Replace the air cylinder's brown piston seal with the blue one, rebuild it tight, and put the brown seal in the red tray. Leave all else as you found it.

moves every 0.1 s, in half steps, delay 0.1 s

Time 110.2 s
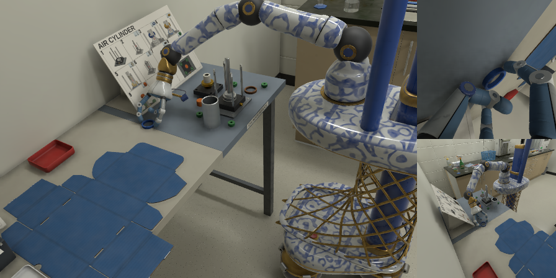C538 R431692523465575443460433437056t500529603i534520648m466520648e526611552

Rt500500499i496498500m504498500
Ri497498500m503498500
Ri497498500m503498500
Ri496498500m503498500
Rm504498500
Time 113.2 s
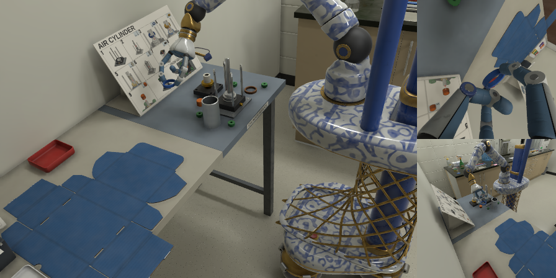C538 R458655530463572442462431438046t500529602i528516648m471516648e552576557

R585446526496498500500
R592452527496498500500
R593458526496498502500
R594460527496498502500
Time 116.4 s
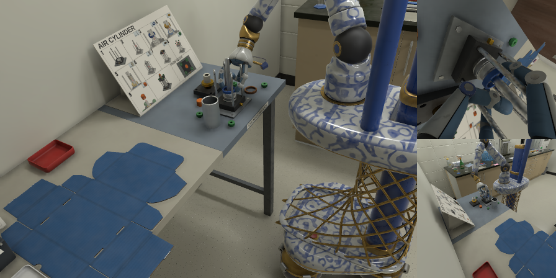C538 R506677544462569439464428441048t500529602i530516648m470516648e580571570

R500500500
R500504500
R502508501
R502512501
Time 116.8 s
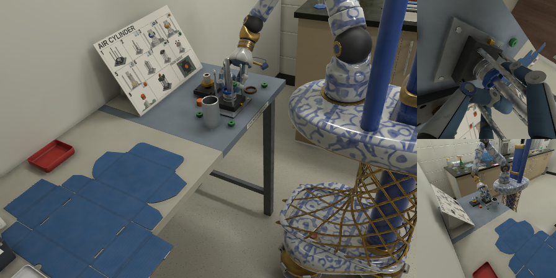C538 R506677544462569439464428441048t500529602i530516648m470516648e580571570

R500512500
R500512500
R500512500e492504502
R500508500
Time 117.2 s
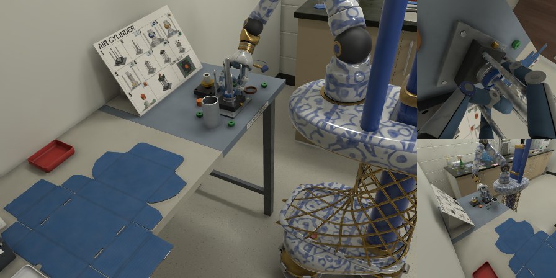C538 R506680544462569439464428441048t500529603i530516648m470516648e578573572

hold
hold
Rt500499499i504502500m496502500
Rt500499500
Ri504502500m496502500
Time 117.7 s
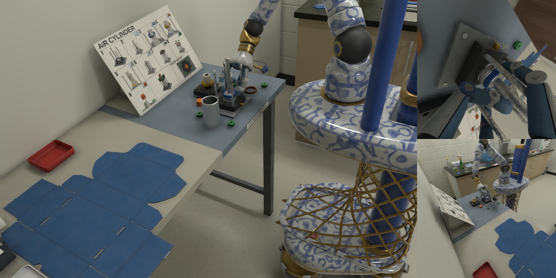C538 R506681544462569439464428441052t500528602i532518648m468518648e578573572

Rt500500501i503502500m497502500
Ri502502499m498501499
Rt500500499m498502499
Ri502502499
Rt500500499
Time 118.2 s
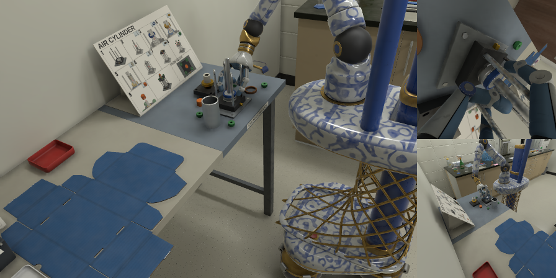C538 R506681544462569439464428441058t500528602i536521647m464521647e578573572

Ri502501499m498501499
Rt500500501
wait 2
R500480500
R500456500
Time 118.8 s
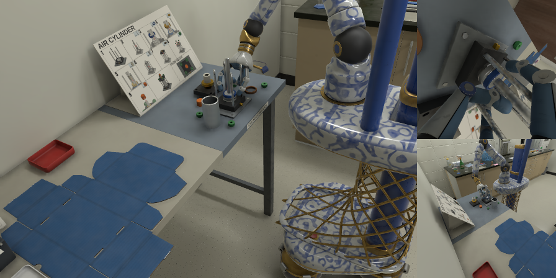C538 R506680544462569439463428441060t500528603i537521647m463521647e578572571

R500430500
R500412500
R500402500
R497400501
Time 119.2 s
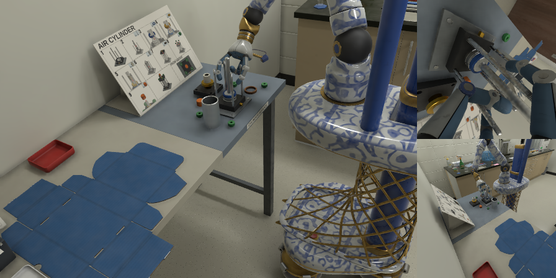C538 R506664544462570439463429441060t500528603i537521647m463521647e583562559

R494402506
R487410513497500501500
R474432531496500502500
R460462548493500503500
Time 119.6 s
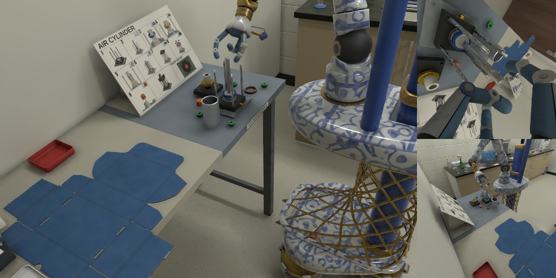C538 R504644546462570440463429441060t500528603i537521647m463521647e586556551

R449502562492500505500
R444534566492500505500
R449558562
R455572557496502502500
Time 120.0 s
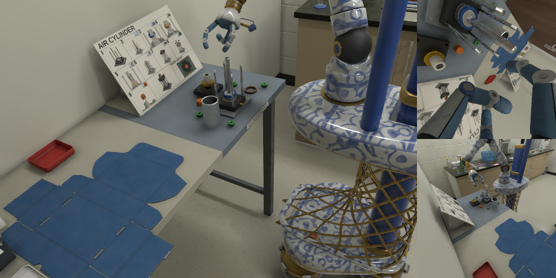C538 R495645557461566436465425444060t500528603i537521647m463521647e581564562

R463586543498502503500
R472594532498502503500
R481596526
R485592519
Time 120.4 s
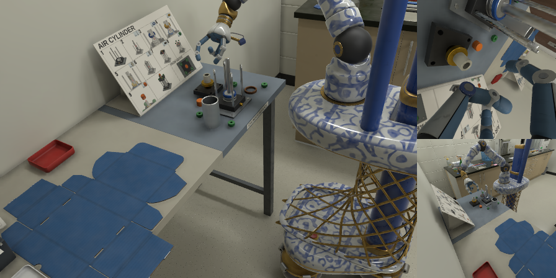C538 R486662567460564434466423446060t500528603i537521647m463521647e572579576

R491578511
R498554503
R500528500
R500508500500500500500
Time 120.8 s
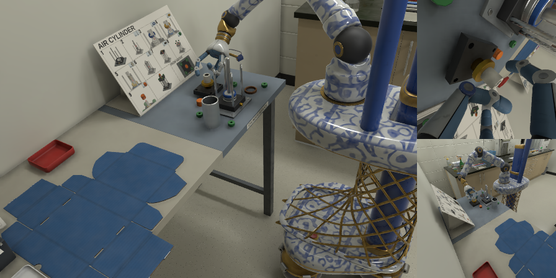C538 R484678570459563434466423447060t500528603i537521647m463521647e568590582

R500500500
hold
R500500500
R500508500
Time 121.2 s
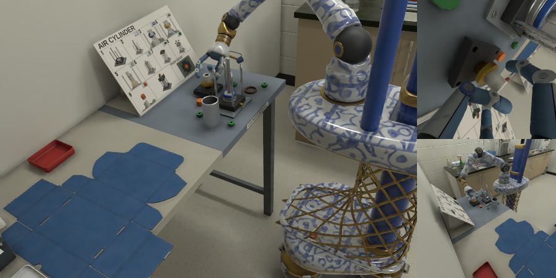C538 R484679570459563434466423447060t500528603i537521647m463521647e568591582

R503518499
R503522499
R502520501
R500512500
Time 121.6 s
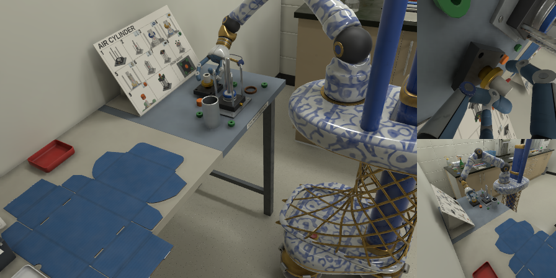C538 R485683570459563434466423447060t500528603i537521647m463521647e567594584

hold
hold
hold
Ri491495500m509495500
hold
